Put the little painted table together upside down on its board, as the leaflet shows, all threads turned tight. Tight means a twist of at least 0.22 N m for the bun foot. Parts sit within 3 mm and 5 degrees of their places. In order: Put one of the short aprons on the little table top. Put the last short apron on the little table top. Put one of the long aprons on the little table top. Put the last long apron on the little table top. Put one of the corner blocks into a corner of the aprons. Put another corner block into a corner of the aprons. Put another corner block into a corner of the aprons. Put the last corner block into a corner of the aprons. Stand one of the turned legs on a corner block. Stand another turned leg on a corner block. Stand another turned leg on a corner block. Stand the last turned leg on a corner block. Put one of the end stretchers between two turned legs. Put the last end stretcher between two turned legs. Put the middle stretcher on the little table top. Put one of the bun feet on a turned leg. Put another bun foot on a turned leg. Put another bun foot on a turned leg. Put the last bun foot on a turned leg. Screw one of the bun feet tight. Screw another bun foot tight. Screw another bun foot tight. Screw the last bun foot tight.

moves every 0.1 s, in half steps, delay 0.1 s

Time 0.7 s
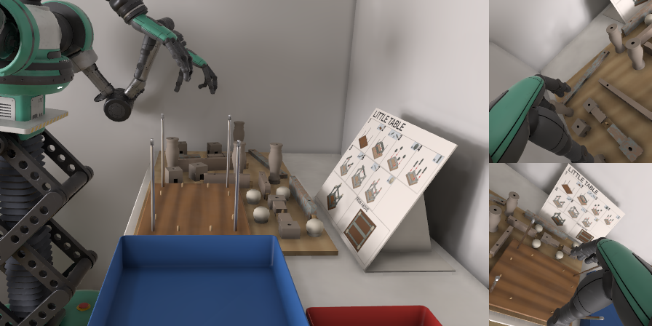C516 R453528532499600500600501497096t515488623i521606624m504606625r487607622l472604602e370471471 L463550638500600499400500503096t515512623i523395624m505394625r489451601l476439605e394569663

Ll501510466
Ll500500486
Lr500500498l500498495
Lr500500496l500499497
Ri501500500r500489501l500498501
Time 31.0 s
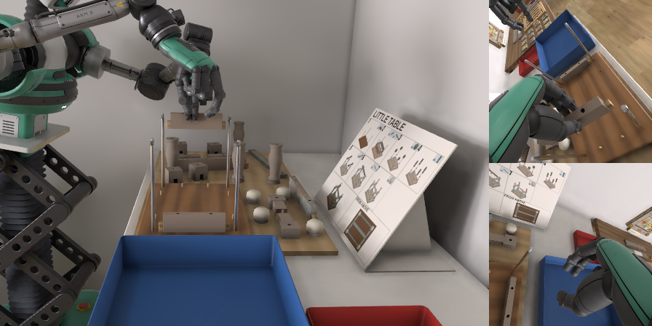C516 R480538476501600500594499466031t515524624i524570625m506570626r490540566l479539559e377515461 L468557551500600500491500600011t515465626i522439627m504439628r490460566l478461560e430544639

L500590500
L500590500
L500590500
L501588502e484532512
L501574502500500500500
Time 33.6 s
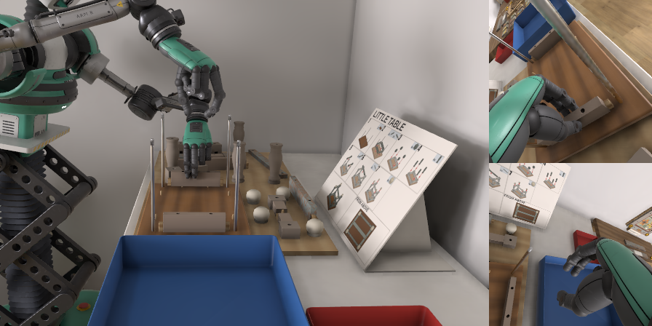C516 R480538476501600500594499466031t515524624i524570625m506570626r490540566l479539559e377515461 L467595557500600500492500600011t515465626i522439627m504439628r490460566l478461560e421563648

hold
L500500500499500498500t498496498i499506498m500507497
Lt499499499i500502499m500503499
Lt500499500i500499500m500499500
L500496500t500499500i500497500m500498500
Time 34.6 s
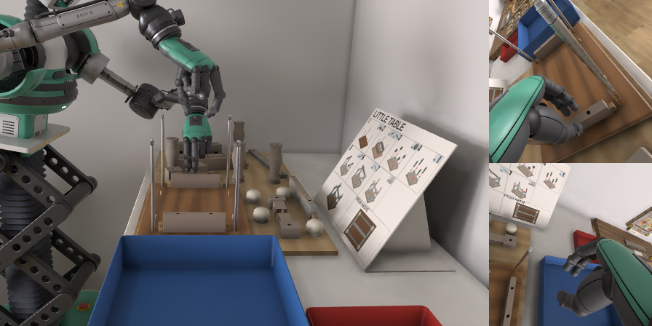C516 R480538476501600500594499466031t515524624i524570625m506570626r490540566l479539559e378516461 L467589558500600500488500599022t515471626i522434627m504434627r490460566l478461560e421562649

L500414553500464500500t500504498i501497499m502497498
L501412559500462500500i501499500m501501499
L502412561500462500500m501502500
L503412558501460502500i501501500
L501412559501460502500
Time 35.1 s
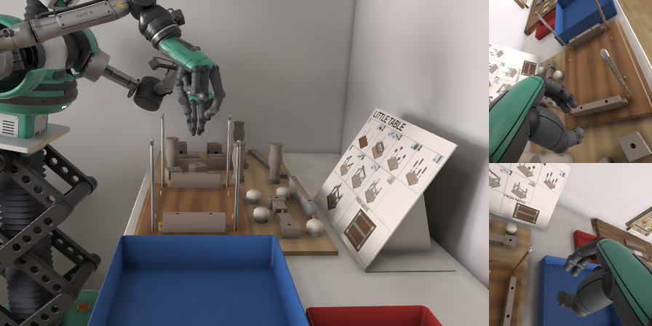C516 R480538476501600500594499466031t515524624i524570625m506570626r490540566l479539559e377515461 L468566572501600499457501590031t515476624i523430626m506430625r490460566l478461560e422557659

L501412559500460500500
L502414556500462500500
L500428548501468502500
L501446535501476502500
L499472518
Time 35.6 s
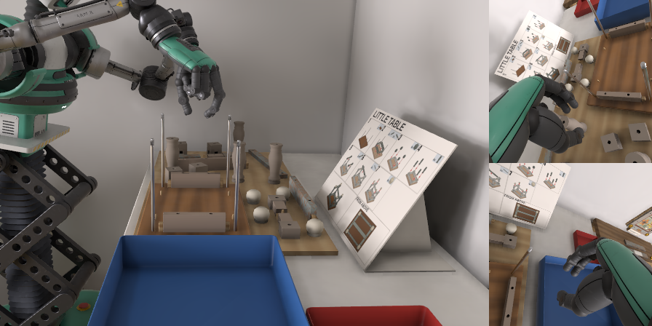C516 R480538476501600500594499466031t515524624i524570625m506570626r490540566l479539559e377515461 L468545586500600499430501571030t515476624i524431626m506431626r490460566l478461560e424549666

L501490506502496499500
L500498500
hold
hold
B502494497
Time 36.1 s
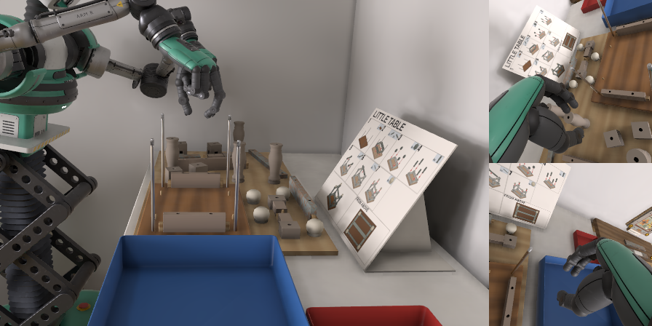C516 R480538476501600500594499466031t515524624i524570625m506570626r490540566l479539559e377516461 L469543588501600500427501569030t515476624i524431626m506431626r490460566l478461560e425547666

B504482491
R502502495 B507469484
B510457478
B512448473
B513442469
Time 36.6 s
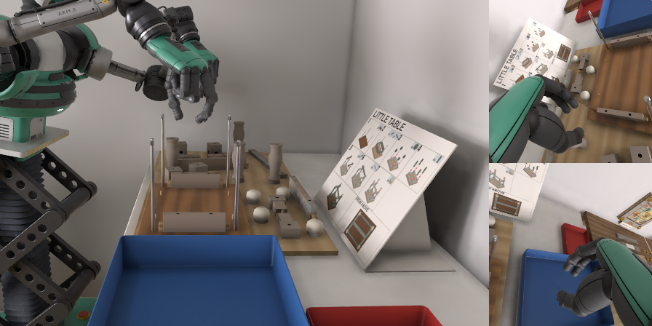C516 R477538455501600499592499461031t515524624i524570625m506570626r490540566l479539559e375515448 L471543567501600499431501572030t515476624i524431626m506431626r490460566l478461560e431547651

B514438467
B514437467
B514439468
B513443470
B511450474
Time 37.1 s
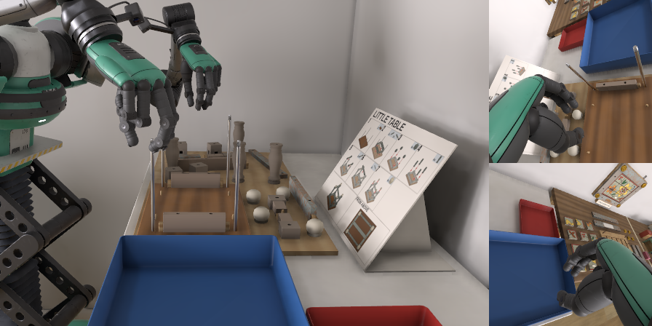C516 R466538406501600500587499450031t515524624i524570625m506570626r490540566l479539559e364515413 L474543519500600500440500580030t515476624i524431626m506431626r490460566l478461560e443547608

B509460479
B507471484
R498494510498500501500 B504484491
hold
hold
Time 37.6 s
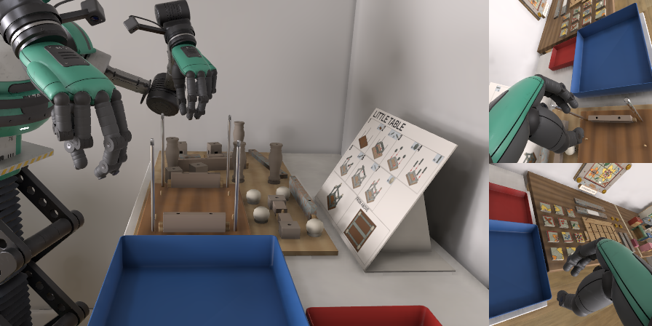C516 R458539382501600500584499445031t515524624i524570625m506570626r490540566l479539559e355515393 L473543494500600500445500584030t515476624i524431626m506431626r490460566l478461560e448547582

hold
R501498502
hold
hold
hold
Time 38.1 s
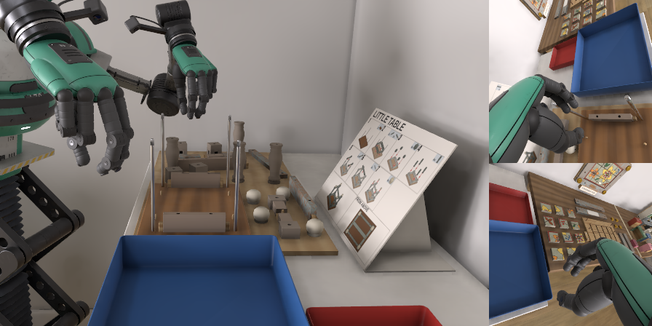C516 R458538384501600499584499445031t515524624i524570625m506570626r490540566l479539559e355515393 L473543495500600500445500583030t515476624i524431626m506431626r490460566l478461560e448547582

hold
hold
Le506476522
L499498498e509446542
Le507432549
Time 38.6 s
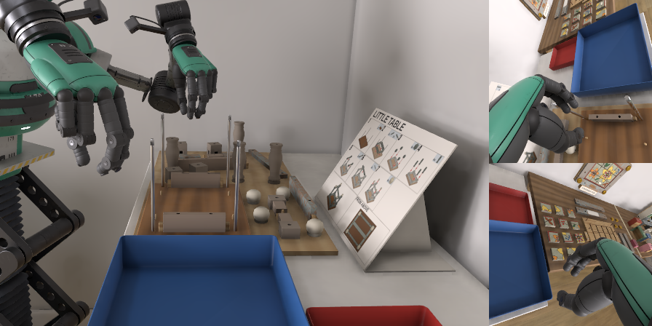C516 R458538384501600499584499445031t515524624i524570625m506570626r490540566l479539559e355515393 L473543495501600500445500583030t515476624i524431626m506431626r490460566l478461560e449545584

L498498501e504430547
Le501430541
Le498428534
L499498498e495428531
Le491430528
